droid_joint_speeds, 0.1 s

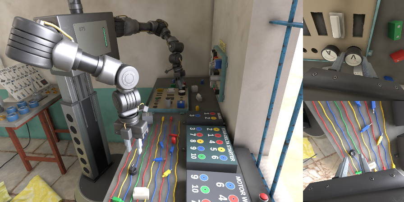R joints 96 33 -124 98 -59 1 -124, 519 -281 106, 0 0 -100, 99 14 0, 32. L joints 74 75 -107 109 -50 -22 127, 406 497 53, 20 3 -98, -15 99 0, 50. Torso joints 811. Base. Camera 872 -696 555, -48 77 -43, 87 49 -8

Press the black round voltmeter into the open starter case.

[0.00, 0.00, 0.00, 0.00, 0.00, 0.00, 0.00, 0.71, -0.05, -0.03, -0.01, -0.05, 0.07, -0.01, -0.03, 0.63, 0.000, 0.000, 0.000, 0.00]
